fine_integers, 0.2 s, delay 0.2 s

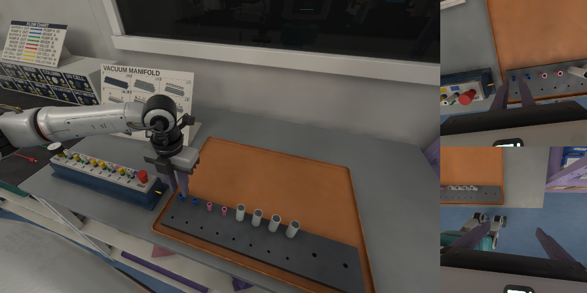R 307 -316 405, 0 0 -100, 0 -100 0, 128. L 378 289 74, 0 0 -100, 13 -99 0, 26. Base. Head 27 42. Camera 145 38 534, 66 34 -67, 45 -89 0
30694,-31608,40473,-31411,17,-9,12800,37764,28889,7429,-31339,-2064,-45,2596,0,0,0,4696,7333

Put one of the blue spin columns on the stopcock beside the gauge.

30696,-31606,40468,-31412,17,-7,12800,37714,28847,6141,-31346,-2065,-57,2596,-1,-3,-2,4720,7333
